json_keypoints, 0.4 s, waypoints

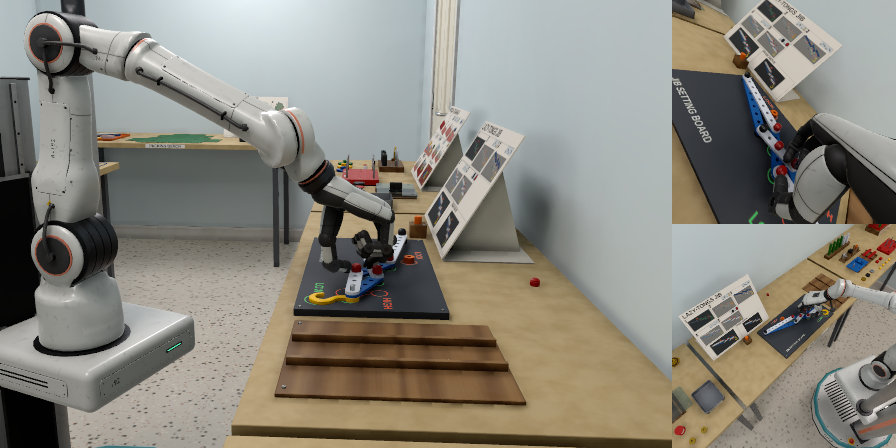R 541 197 25, 4 4 -100, 68 73 6, 12, tips 25 43 155, 25 91 157, 9 62 105, -14 57 93, -31 55 85. Base. Camera 937 -797 372, -40 89 -24, 91 41 1
{"arm": {"points": [536.8, 192.2, 144.8, 530.5, 185.4, 24.1, 552.3, 208.8, 25.9], "thumb": [24.8, 42.9, 155.1], "index": [24.7, 90.7, 156.5], "middle": [8.8, 61.8, 105.1], "ring": [-13.8, 57.2, 93.4], "little": [-30.5, 55.1, 84.8]}, "base": [0.0, 0.0, 0.000]}

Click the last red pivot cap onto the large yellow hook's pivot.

{"arm": {"points": [587.2, 218.6, 167.2, 580.6, 212.5, 46.5, 604.0, 233.5, 48.2], "thumb": [25.0, 42.9, 155.3], "index": [24.8, 91.0, 156.3], "middle": [8.4, 62.3, 104.6], "little": [-30.3, 55.1, 85.0]}, "base": [0.1, 0.0, 0.000]}
